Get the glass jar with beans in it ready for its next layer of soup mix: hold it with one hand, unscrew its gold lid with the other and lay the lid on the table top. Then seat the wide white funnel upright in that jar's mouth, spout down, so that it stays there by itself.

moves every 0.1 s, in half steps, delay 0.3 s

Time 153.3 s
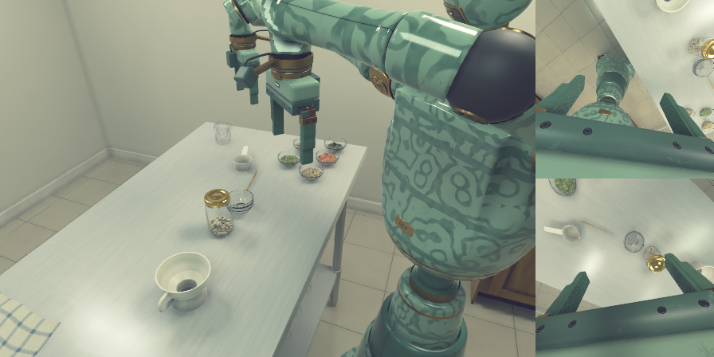C533 R482595498499600500536500407110e534559544 L508583396500600499463500593110e558536344

hold
R500500498500498500500 L502500500
R500502498500494502500
R497512492502484506500
R495524482505468512500
R490540473509448519500
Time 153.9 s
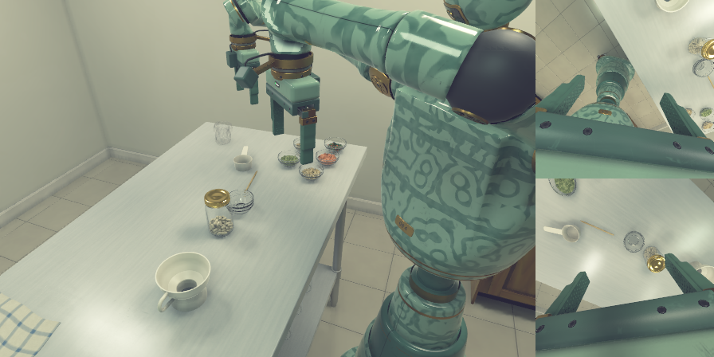C533 R482595498499600500537500407110e534559544 L508583396500600499463500593110e558536344

R486552463514430525500
R483562457520416527500
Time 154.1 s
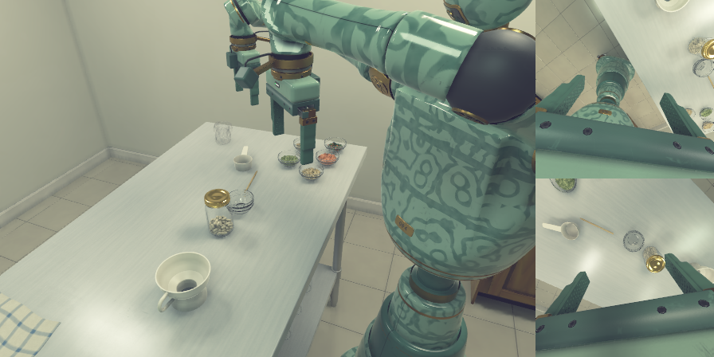C533 R482596497498600500539501408110e534560544 L508583396500600499463500593110e558536344

R483566451526408528500
R483568449534406530500
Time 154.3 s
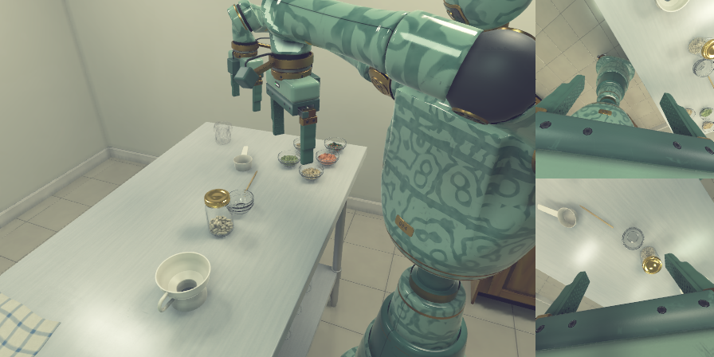C533 R481600494491600503556508418110e534562544 L508583396500600499463500593110e558536344

R481568449540408530500
R481568449546410527500
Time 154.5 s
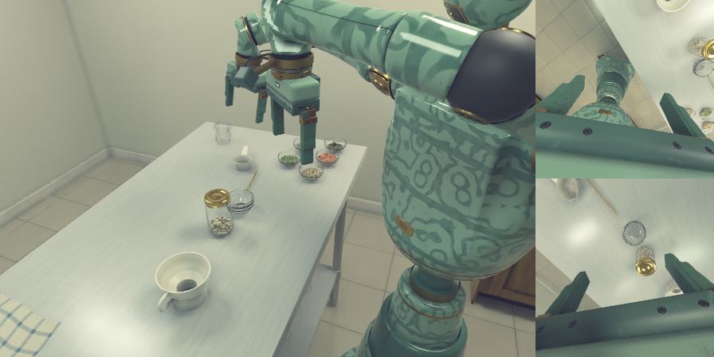C533 R479607490481598506576519438110e532564544 L508583396500600499463501593110e558536344

R483568449550414525500
R483568449556416523500
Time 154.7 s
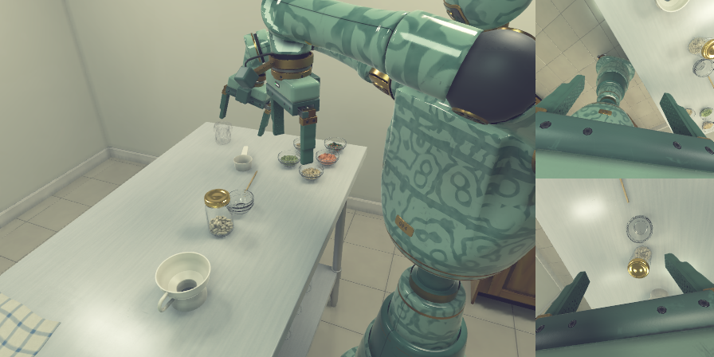C533 R477614485468594509589533469110e530565542 L508583396500600499463501593110e558536344

R483566449562418522500
R485564449568424522500e435524430
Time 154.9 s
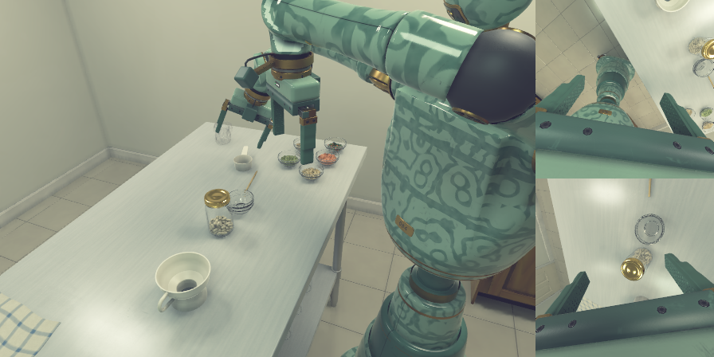C533 R475621480456589512590544505110e526566539 L508583396500600499463501593110e558536344

R485564449570430522500e439544424 Le500500500
R487558453567438518500e447548423
